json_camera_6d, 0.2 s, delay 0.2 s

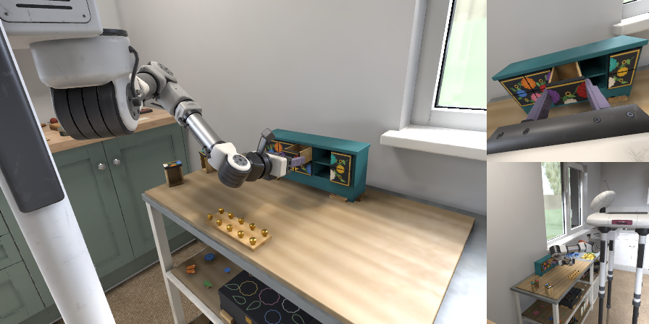R 140 -12 801, 72 -15 68, 69 21 -69, 59. Base. Camera 427, -8 -93 -36
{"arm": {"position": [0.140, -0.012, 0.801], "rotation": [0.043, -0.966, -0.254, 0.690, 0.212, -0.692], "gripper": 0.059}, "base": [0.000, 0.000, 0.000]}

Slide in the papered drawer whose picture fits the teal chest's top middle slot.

{"arm": {"position": [0.152, -0.018, 0.810], "rotation": [0.039, -0.965, -0.260, 0.689, 0.215, -0.693], "gripper": 0.044}, "base": [0.000, 0.000, 0.000]}
